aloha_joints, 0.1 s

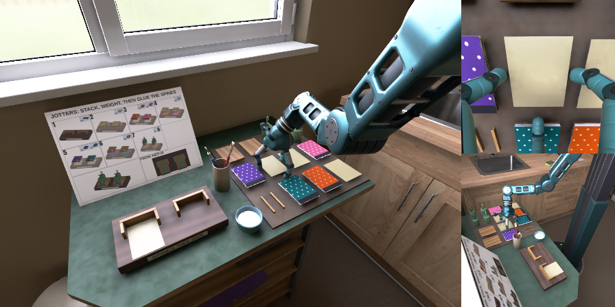R joints 5 22 61 40 -82 90, 508 30 29, -1 -1 -100, -17 -99 1, 95, tips 0 -56 153, 49 28 153, -48 27 152. Torso joints 792. Base. Camera -103 266 551, 80 -10 -59, -14 -99 -2
[0.091, 0.391, 1.070, 0.695, -1.438, 1.567, 0.64, 0.000, -0.056, 0.153, 0.049, 0.028, 0.153, -0.048, 0.027, 0.152, 0.792, 0.000, 0.000, 0.000]

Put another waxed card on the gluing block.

[0.096, 0.385, 1.056, 0.698, -1.423, 1.547, 0.64, 0.000, -0.056, 0.153, 0.049, 0.028, 0.153, -0.048, 0.028, 0.152, 0.792, 0.000, 0.000, 0.000]
